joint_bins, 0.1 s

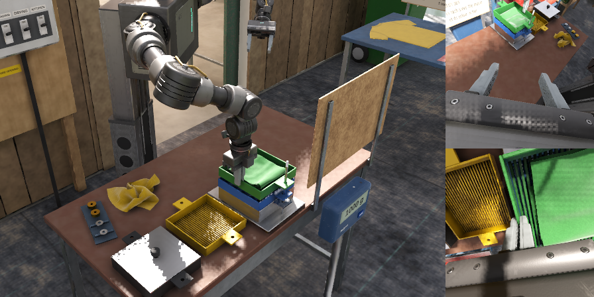R joints 98 59 -124 112 -63 -5 -8, 426 -419 135, -1 1 -100, 52 85 0, 4. L joints 96 66 -96 138 -34 13 83, 386 155 357, 5 -81 -58, -100 -7 0, 71. Torso joints 828. Base. Camera 637 -1599 1049, -18 81 -55, 97 22 1

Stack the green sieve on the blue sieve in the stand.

127 128 128 127 129 128 127 0 128 128 128 128 128 128 128 164 128 128 128 128
